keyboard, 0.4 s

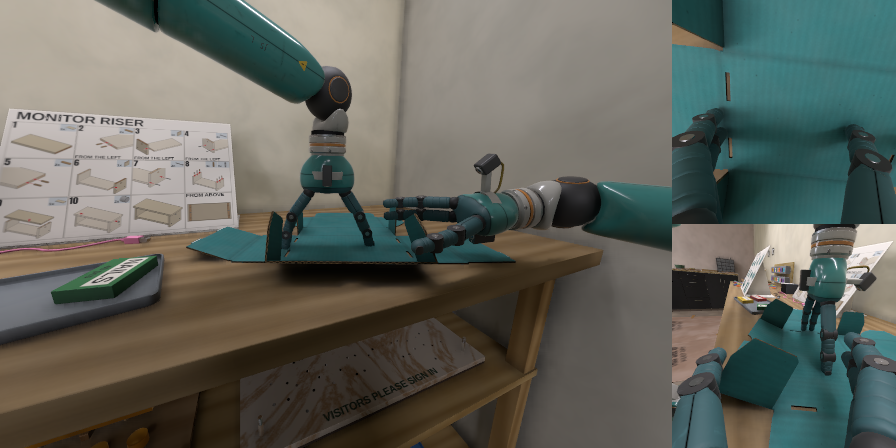R 102 74 323, -99 13 -1, -3 -13 99, 126, tips 0 -74 146, 12 73 147, -12 74 147. L -17 119 392, -2 100 7, 100 2 4, 126, tips 0 78 144, 12 -74 147, -12 -73 147. Base. Head -3 13. Camera 136, 0 23 97, 100 0 0

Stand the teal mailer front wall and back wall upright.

R> s4 e1 thumb 0 -1 -1 L> a11 w2 q1 thumb 0 -1 0 middle 0 -1 0
